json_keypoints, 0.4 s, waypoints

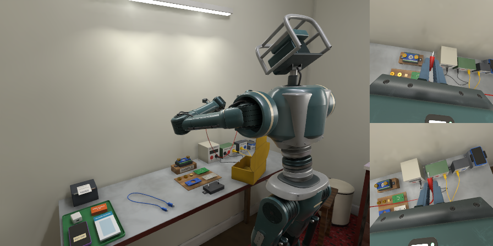R 525 -169 318, 59 -2 -81, -2 -100 1, 10. L 540 87 328, 72 -3 -69, -4 -100 0, 10. Base. Camera -485 830 629, 84 -49 -23, -51 -86 -4
{"right": {"points": [454.7, -166.4, 415.6, 525.3, -153.9, 318.2, 524.8, -184.1, 318.6]}, "left": {"points": [452.9, 90.7, 410.1, 539.2, 71.8, 327.5, 540.5, 102.2, 327.5]}, "base": [0.0, 0.0, 0.000]}

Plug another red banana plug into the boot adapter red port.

{"right": {"points": [474.4, -170.7, 308.0, 527.5, -160.9, 200.3, 527.7, -182.2, 200.6]}, "left": {"points": [477.2, 25.2, 292.3, 551.2, 14.0, 197.9, 551.4, 34.4, 197.9]}, "base": [0.1, 0.1, 0.000]}
